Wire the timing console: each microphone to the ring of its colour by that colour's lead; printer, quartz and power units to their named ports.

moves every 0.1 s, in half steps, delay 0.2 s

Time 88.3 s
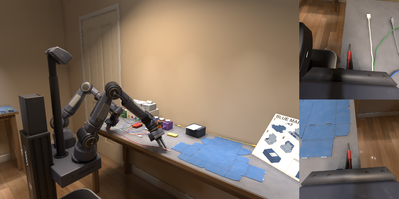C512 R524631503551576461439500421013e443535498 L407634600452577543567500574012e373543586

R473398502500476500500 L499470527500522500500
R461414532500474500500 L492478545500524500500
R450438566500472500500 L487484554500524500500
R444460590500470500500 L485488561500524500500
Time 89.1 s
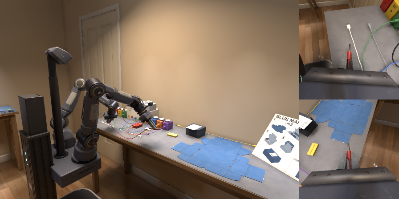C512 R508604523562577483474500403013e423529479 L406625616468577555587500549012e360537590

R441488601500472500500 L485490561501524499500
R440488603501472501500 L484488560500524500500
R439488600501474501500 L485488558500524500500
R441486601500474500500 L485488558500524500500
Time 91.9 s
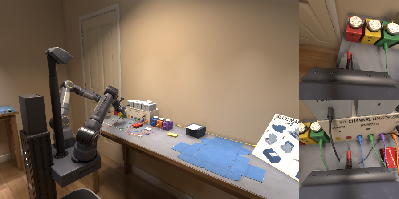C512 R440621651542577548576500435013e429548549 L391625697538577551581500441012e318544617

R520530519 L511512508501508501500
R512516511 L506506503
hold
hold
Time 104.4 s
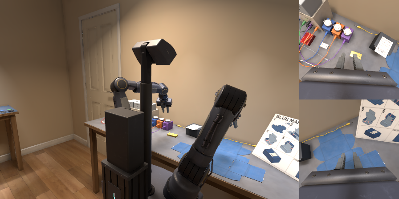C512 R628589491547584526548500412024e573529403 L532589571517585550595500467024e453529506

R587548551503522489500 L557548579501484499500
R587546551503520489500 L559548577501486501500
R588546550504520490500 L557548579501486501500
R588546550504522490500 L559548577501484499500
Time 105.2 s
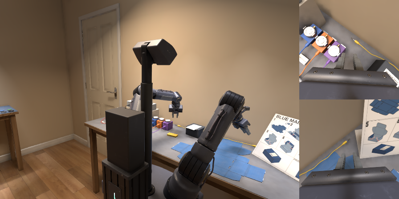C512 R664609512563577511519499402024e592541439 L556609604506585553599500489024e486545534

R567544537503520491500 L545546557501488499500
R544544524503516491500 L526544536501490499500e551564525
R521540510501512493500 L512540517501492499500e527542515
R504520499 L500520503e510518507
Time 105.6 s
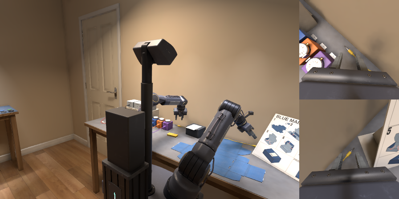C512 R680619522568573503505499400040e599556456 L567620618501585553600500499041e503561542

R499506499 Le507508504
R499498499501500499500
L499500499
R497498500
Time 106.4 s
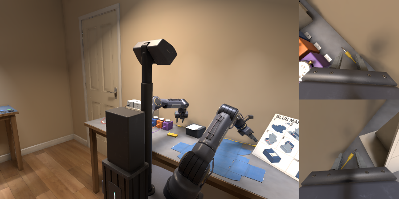C512 R683625524571571499499500400040e600560461 L569626620499584554600500502041e506565544

L497516506
L496536513501502501500
L496544516
L497538511500502500492
L494528503
L493522496
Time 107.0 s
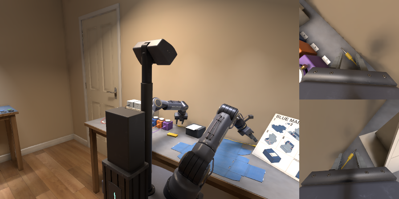C512 R683625524571571499499500400040e600560461 L569632623499584554600500501041e507568545

L494508494
hold
hold
hold
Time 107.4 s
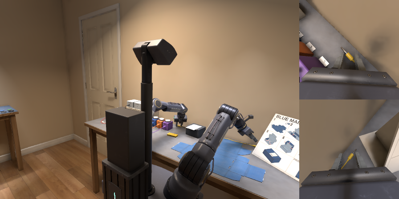C512 R683625524571571499499500400040e600560461 L568636623499584554600500501033e506569546

L499500499500500500467
hold
L499498499
hold
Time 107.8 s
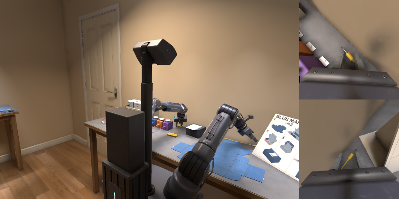C512 R683625524571571499499500400040e600560461 L568637623499584554600500501033e506569546

hold
hold
hold
hold
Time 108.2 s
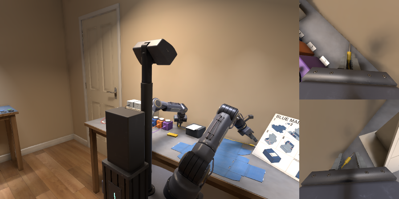C512 R683625523571571499499500400040e600560461 L568636623499584554600500501012e506569546

L499492493
L498482487
L498474476
L498478467
L500482466
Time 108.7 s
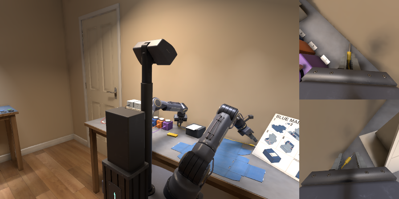C512 R683625524571571499499500400040e600560461 L568634621499584554600500501012e506568545

L500488472
L498494482
hold
hold
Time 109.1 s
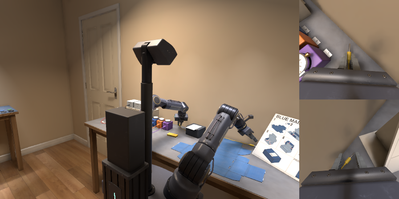C512 R683625523571571499499500400040e600560461 L568631615499584554600500501012e504562542

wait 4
R487512507500496500503
R480526517500492500500
R489538514
R504538504500498500500
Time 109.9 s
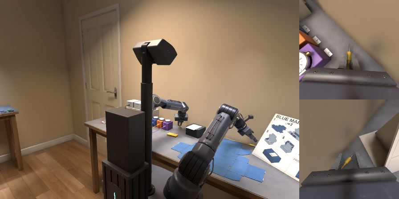C512 R683626524571571500500500400040e600560461 L568631615499584554600500501012e504562542

R510536498
R504530499500504503492
R497516494501512507500
R489506492502520510489
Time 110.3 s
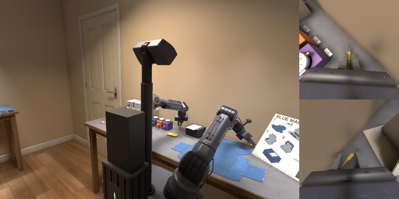C512 R682634526571571502503500400043e601564463 L568631615499584554600500501012e504562542

R489498489500520511500
R490498493500516508500
R494500494500510506500
hold
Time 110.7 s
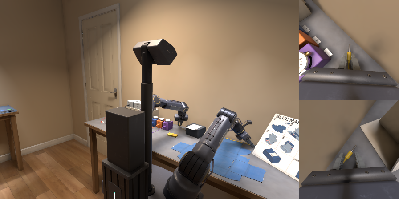C512 R681636525566575494491500400031e601567466 L568631615499584554600500501012e504562542

hold
hold
R499496499500500500468
hold
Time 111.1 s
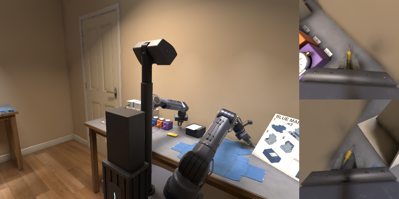C512 R680636525564577492487500401032e602568467 L568631615499584554600500501012e504562542

R499498499
hold
hold
hold
hold
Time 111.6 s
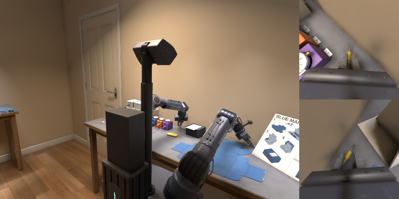C512 R680636525563577492487500401032e602568467 L568631615499584554600500501012e504562542

hold
hold
hold
hold
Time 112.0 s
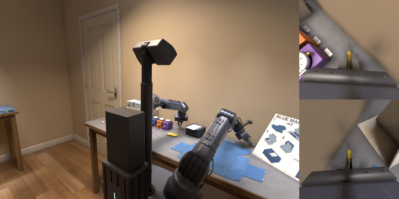C512 R680636525564577492487500401013e602568467 L568631615499584554600500501012e504562542

hold
R499480496e504498493 L500478500
R497458494 L500454503
R496434493501500499500 L501434504503500500500
R493426496500500497500 L501426504506500500500
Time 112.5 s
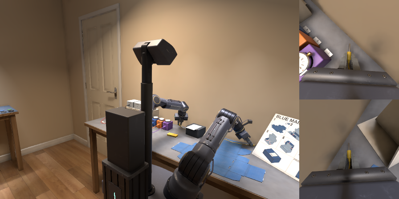C512 R680634524563577491487500401012e602568466 L568629615499584554600500501012e504562542

R496414496499500493500 L500422506508500500500e498488490
R497404494498500490500 L497418506511500500500e496486490
R496398493498500487500 L496418504514500500500
R496394493498500487500 L497414500517500500500
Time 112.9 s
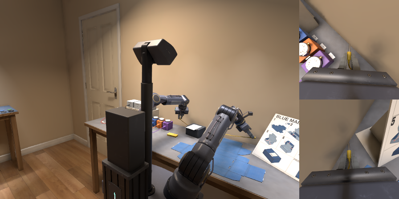C512 R680618524566575492487500401012e600562463 L568614617499582557600500501012e504559540

R489396489498496490500 L494414494516500501500
R480400483500490492500 L489416486516502501500
R467400476500480494500 L480410469513502501500
R453406468499472499500 L471408452510502498500
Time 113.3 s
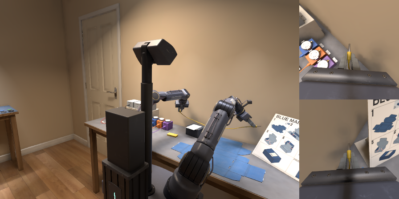C512 R678597522572569492489500401012e595555461 L568596617499575566600500501012e502553536

R440416458500468503500 L461414437507502499500
R427428451501468504500 L454428427506506500500
R417450444500470506500e469448389 L444450420501510501500
R412470442499472504500e468458390 L438468417499514501500
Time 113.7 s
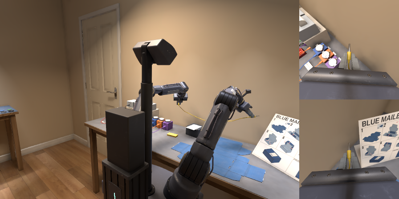C512 R668578515572569507509500400012e589541445 L561578606501570571600500499012e494542528

R410488440497476506500 L435488417496518501500
R403500439497476506500 L434500413493522501500
R402510443497476509500 L437510413490524502500
R396518446496474510500 L440516410490528502500
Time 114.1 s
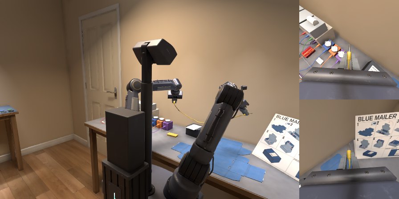C512 R649572503567571520529500404012e581531421 L549573589509571570599500487012e474532517

R396522455494472511500 L447522412489530503500
R402524463494470511500 L452524417487530504500
R419522471496474510500 L464522431490524504500
R445516479497482509500 L475514454493516501500
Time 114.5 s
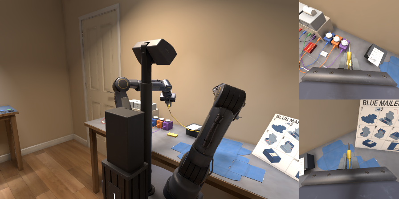C512 R628576493558576531547500412012e572528402 L537577570521576562594500467012e455529505

R470510490 L488508475496510501500
R490502496499498501500
hold
hold
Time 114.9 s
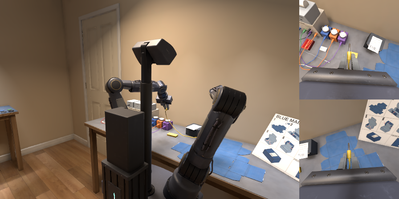C512 R618579489551579535557501418012e567529393 L532579562527579556590500457012e446529497

R499498499
hold
hold
hold
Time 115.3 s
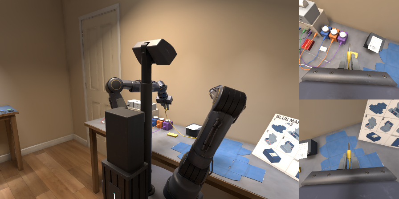C512 R618579489551579535557500418012e567529393 L533579562526579556590500457012e446529497

hold
B499503500
B498509500
B497517500
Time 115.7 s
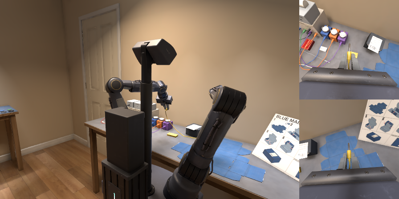C512 R618579489551579535557500417012e567529393 L533579562526579556590500457012e446529497

B496524499
B494529499
B493535499
B492542500
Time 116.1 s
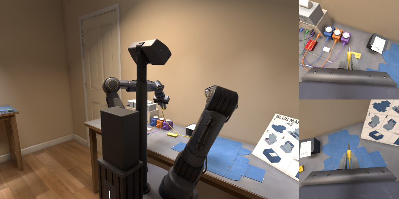C512 R612579493551579535556500417012e562529396 L526579566526579556590500457012e440529500

B491548499
B490553499
B489557499
B488561499
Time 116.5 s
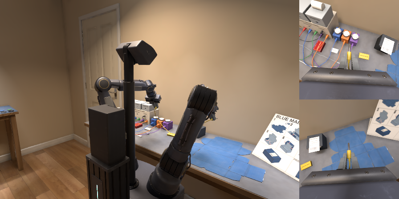C512 R595579501551579535556500417012e547529404 L510579575527579556590500457012e425529509

B487564499
B487568498
B486572498
B486573499
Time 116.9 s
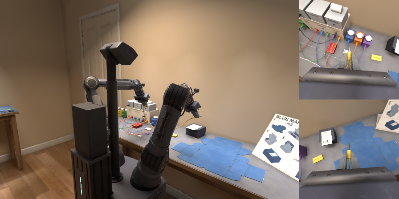C512 R573580514551579535556500417012e525529416 L488579587527579556590500456012e404529521

B486574499
B486574499
B485575498
B485575498
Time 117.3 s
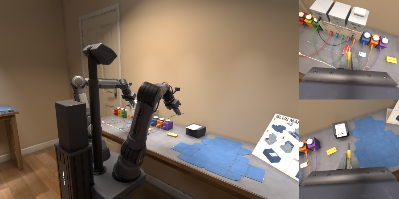C512 R546579529551579534556500417012e497529431 L461579603527579556590500456012e377529537

B486572499
B487569499
B487567499
B488564498
